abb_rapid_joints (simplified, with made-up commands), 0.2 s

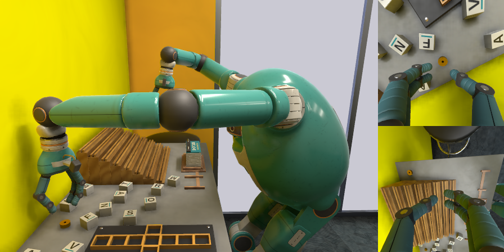R joints 126 93 -75 124 106 -91 -117, 436 -264 203, 17 -1 -99, -98 5 -17, 11, tips 0 -15 145, 12 13 146, -12 14 146. L joints 110 58 -82 51 -81 87 70, 666 323 64, 1 0 -100, 62 79 0, 34, tips 0 26 145, 12 -25 147, -12 -25 147. Torso joints 384. Base. Camera 378 946 414, -5 -97 -24, -100 6 -1
T_ROB_R: MoveAbsJ [125.7,93.2,-75.3,124.2,106.1,-91.2,-117.0], v10, fine, tool0;
T_ROB_R: g_MoveTo 11.2;
T_ROB_R: Set_thumb [0.0,-14.8,145.2];
T_ROB_R: Set_index [11.5,13.3,146.1];
T_ROB_R: Set_middle [-11.5,13.6,146.4];
T_ROB_L: MoveAbsJ [110.5,57.9,-81.6,51.5,-81.5,86.6,69.8], v10, fine, tool0;
T_ROB_L: g_MoveTo 34.2;
T_ROB_L: Set_thumb [0.0,26.3,145.3];
T_ROB_L: Set_index [11.5,-25.1,146.7];
T_ROB_L: Set_middle [-11.5,-24.9,146.6];
Set_torso [384.4];
Set_base [0.0,0.0,0.0];

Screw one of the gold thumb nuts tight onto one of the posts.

T_ROB_R: Set_thumb [0.0,-14.1,145.2];
T_ROB_R: Set_index [11.5,12.7,146.1];
T_ROB_R: Set_middle [-11.5,13.7,146.3];
T_ROB_L: MoveAbsJ [108.4,58.0,-81.7,51.4,-81.7,84.8,69.2], v150, fine, tool0;
T_ROB_L: g_MoveTo 34.7;
T_ROB_L: Set_thumb [0.0,26.2,145.3];
T_ROB_L: Set_index [11.5,-25.4,146.8];
T_ROB_L: Set_middle [-11.5,-25.3,146.7];
Set_base [-0.1,0.0,0.0];
